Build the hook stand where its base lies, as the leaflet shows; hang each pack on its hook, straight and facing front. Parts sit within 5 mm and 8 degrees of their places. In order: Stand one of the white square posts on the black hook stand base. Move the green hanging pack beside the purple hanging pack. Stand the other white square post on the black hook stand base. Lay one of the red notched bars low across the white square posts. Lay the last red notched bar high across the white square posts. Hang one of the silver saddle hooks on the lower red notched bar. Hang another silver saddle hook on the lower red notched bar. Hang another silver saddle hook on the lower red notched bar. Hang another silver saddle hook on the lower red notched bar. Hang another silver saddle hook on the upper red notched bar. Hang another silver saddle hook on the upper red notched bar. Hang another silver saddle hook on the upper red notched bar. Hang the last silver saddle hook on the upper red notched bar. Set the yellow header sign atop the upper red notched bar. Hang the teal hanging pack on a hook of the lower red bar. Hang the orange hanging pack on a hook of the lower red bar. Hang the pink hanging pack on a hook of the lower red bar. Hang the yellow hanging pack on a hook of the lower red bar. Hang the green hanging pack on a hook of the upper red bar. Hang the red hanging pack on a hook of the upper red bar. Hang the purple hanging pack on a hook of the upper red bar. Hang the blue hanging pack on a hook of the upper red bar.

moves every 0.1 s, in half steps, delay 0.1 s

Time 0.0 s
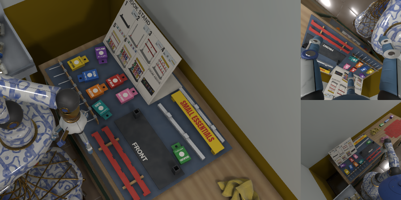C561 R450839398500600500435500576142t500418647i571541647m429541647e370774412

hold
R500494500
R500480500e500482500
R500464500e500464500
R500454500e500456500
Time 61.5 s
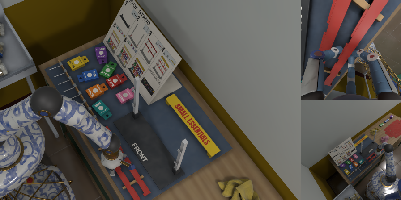C561 R481910394500600500416500446016t500468647i508505645m495505646e433782400

Ri493496496
hold
hold
R500478500500500497500
R501456502502500493500
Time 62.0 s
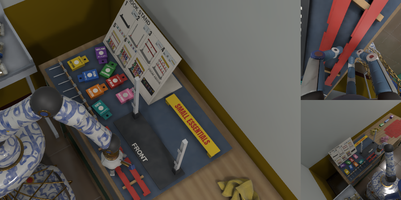C561 R481910394500600500416500446015t500469646i508505645m495505646e433782400

R505448506505500486500
R511452511506500478500
R524456522506500462500
R532460531506500452500
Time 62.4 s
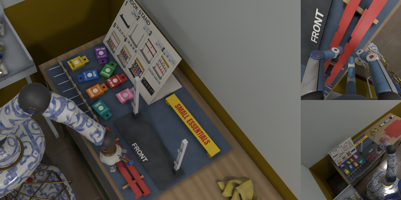C561 R483899395514599503417513446015t500469646i508505645m495505646e425775399

R538464536507498447500
R544468537505496445500
R547468534511494446500e494504424
R548466536517490446500e505518402
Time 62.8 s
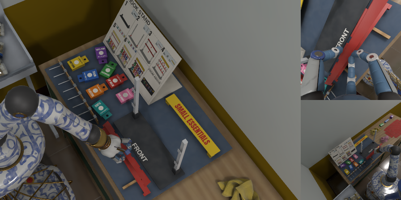C561 R493892403550586507430546446015t500469646i508505645m495505646e418770393

R547464534525488450500
R546466530533486454500
R545468526540484456500
R546468523545484457500
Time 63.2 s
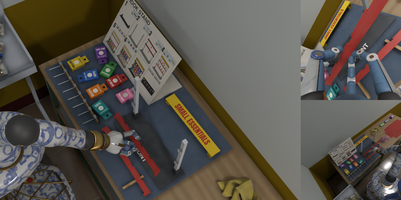C561 R503884410574562526455575452015t500469646i507505645m495505646e420776372

R543468520552484459500
R541472516553486461500
R538478513550490463500e510650396
R537486515545492467500e515650428
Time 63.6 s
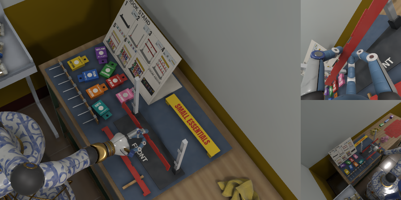C561 R513877415583526549483596478015t500469646i507505645m495505646e422800344

R534494517536494472500m507492495
R528500513527496476500
R517502509518498484500
R506502505
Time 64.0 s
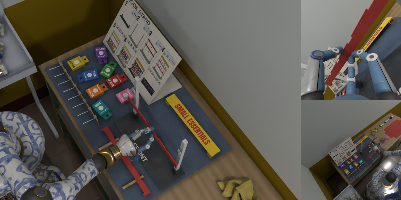C561 R519875418584498555502600501015t500469646i507505645m495505646e426826334

R501500502
hold
hold
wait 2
R508502507498498501500
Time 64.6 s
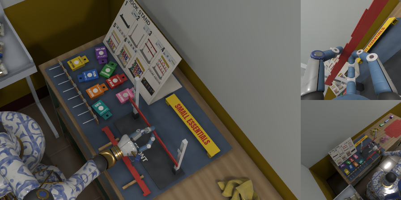C561 R520875418583495555504600503015t500469646i507505645m495505646e427830333

R514506512496498505500
R514510512495498506500
R509510505
R504512502498500501500
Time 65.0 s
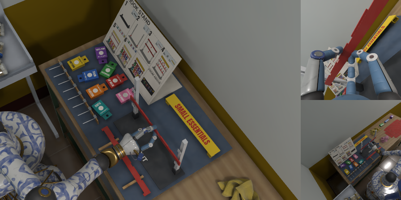C561 R522877420583499556501600501015t500469646i507505645m495505646e428829335

R501516502
R500518500498500501500
R500520500
R499522498
